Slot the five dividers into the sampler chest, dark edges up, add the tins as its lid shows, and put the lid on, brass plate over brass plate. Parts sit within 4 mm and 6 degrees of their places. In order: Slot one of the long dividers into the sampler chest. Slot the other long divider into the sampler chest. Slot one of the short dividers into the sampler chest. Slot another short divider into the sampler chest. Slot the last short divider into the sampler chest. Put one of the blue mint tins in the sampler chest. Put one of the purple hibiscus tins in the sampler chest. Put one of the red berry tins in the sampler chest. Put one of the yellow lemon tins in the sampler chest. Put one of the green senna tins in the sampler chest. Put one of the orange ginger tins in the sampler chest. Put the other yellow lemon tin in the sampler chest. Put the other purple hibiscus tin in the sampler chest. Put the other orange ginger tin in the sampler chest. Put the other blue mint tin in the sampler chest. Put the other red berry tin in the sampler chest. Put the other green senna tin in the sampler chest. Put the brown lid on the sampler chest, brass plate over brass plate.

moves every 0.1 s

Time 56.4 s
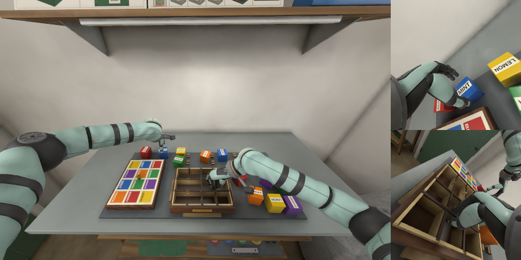C534 R519623329492600505403491521003t512529604i519543606m505547605e602587278 L457614380500600500519500402058t512496605i520425605m505426605e413549302

R500498498t500498500i500503501m500503500
R500491499t500498500i500504501m500503500
R500483499
R501473499t501495500i499509500m500505500
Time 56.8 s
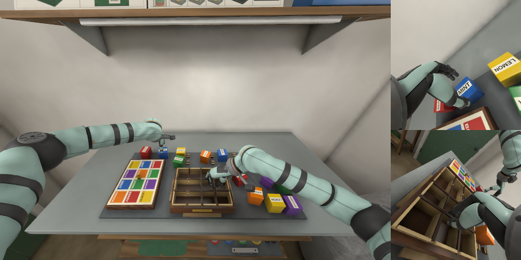C534 R519619329492600505403492522008t512527604i519545606m505550605e602585279 L457614380500600500519500402058t512496605i520425605m505426605e413549302

R503468501500502500500t501496500i500510500
R511474506499509500500t501498500i501510500
R522483512498517500500i501504499
R534491519498525500500
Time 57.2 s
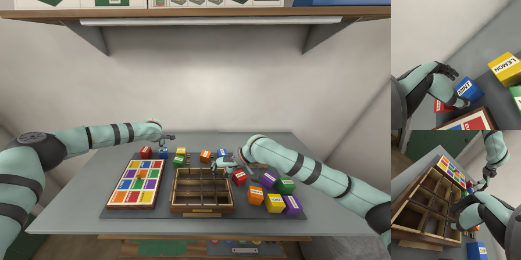C534 R526609333493600504408492540018t512524604i520555606m505554605e606578279 L457614380500600500519500402058t512496605i520425605m505426605e413549302

R542497525498532499500i500499499e517494488
R545499527499535499500
R546499527499536499500
R546498527499536499500
